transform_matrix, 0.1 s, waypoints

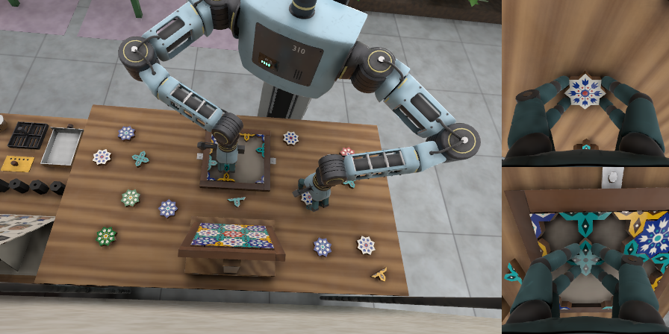R 369 -45 26, 0 0 -100, -91 -41 0, 12, tips 19 -14 130, 19 15 130, -19 15 130, -19 -13 131. L 342 254 18, 0 0 -100, -66 -75 0, 43, tips 19 30 131, 19 -30 131, -19 -30 131, -19 30 131. Base. Camera 733 147 897, -41 -12 -91, -44 89 8
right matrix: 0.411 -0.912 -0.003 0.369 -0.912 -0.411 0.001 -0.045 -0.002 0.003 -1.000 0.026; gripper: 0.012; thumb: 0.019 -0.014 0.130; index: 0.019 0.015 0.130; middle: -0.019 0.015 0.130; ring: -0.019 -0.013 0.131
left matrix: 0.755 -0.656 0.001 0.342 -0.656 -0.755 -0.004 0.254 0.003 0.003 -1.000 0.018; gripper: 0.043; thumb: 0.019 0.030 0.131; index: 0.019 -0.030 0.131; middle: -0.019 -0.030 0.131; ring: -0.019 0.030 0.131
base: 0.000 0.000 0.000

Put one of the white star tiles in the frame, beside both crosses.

right matrix: 0.419 -0.908 -0.002 0.369 -0.908 -0.419 0.001 -0.045 -0.002 0.001 -1.000 0.026; gripper: 0.015; thumb: 0.019 -0.016 0.130; index: 0.019 0.017 0.130; middle: -0.019 0.017 0.131; ring: -0.019 -0.016 0.131
left matrix: 0.755 -0.656 0.001 0.341 -0.656 -0.755 -0.005 0.254 0.004 0.003 -1.000 0.017; gripper: 0.027; thumb: 0.019 0.023 0.130; index: 0.019 -0.020 0.130; middle: -0.019 -0.021 0.129; ring: -0.019 0.021 0.129
